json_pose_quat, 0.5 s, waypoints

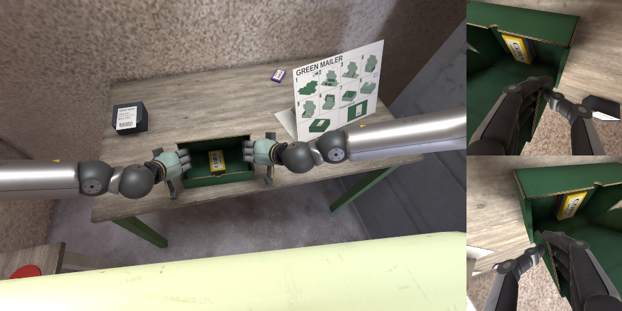R 511 -104 937, 61 37 -70, -20 93 32, 0, tips 0 -7 143, 23 6 146, 0 8 147, -23 10 146. L 498 125 938, 66 -27 -70, 5 95 -32, 0, tips 0 7 143, 23 1 144, 0 -8 146, -23 -8 146. Base. Head -6 58. Camera 122 -7 1540, 52 -5 -85, -10 -99 0
{"right": {"position": [0.511, -0.104, 0.937], "rotation": [0.339, -0.040, 0.922, 0.186], "gripper": 0.000, "thumb": [0.000, -0.007, 0.143], "index": [0.023, 0.006, 0.146], "middle": [0.000, 0.008, 0.147], "ring": [-0.023, 0.010, 0.146]}, "left": {"position": [0.498, 0.125, 0.938], "rotation": [0.351, -0.032, 0.922, -0.161], "gripper": 0.000, "thumb": [0.000, 0.007, 0.143], "index": [0.023, 0.001, 0.144], "middle": [0.000, -0.008, 0.146], "ring": [-0.023, -0.008, 0.146]}, "base": [0.000, 0.000, 0.000], "head": [-0.100, 1.018]}

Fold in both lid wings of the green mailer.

{"right": {"position": [0.509, -0.107, 0.931], "rotation": [0.348, -0.065, 0.917, 0.182], "thumb": [0.000, 0.014, 0.131], "index": [0.023, -0.005, 0.140], "middle": [0.000, -0.008, 0.139], "ring": [-0.023, -0.007, 0.138]}, "left": {"position": [0.496, 0.129, 0.932], "rotation": [0.364, -0.008, 0.919, -0.154], "thumb": [0.000, 0.002, 0.141], "index": [0.023, 0.002, 0.144], "middle": [0.000, -0.004, 0.145], "ring": [-0.023, -0.003, 0.145]}, "head": [-0.103, 1.018]}
